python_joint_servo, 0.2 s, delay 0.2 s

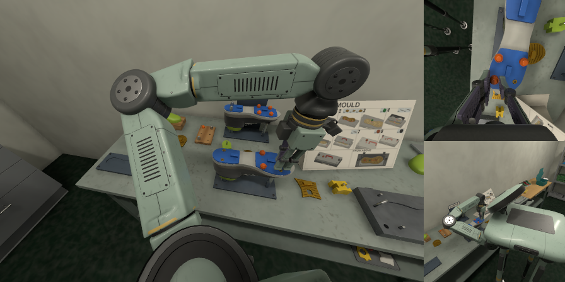R joints -18 114 64 122 56 98 -8, 439 -269 1016, 0 0 -100, 97 -25 0, 17. Torso joints 618. Base. Head -12 45. Camera 236 -16 1350, 69 -15 -71, -21 -98 0
arm.servo_j([-0.315, 1.982, 1.111, 2.129, 0.974, 1.705, -0.131])
arm.gripper.move(0.017)
torso.move(0.618)
base.move(0.000, 0.000, 0.000)
head.move(-0.208, 0.785)

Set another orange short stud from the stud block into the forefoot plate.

arm.servo_j([-0.280, 1.974, 1.166, 2.142, 1.013, 1.663, -0.151])
arm.gripper.move(0.000)
head.move(-0.211, 0.784)
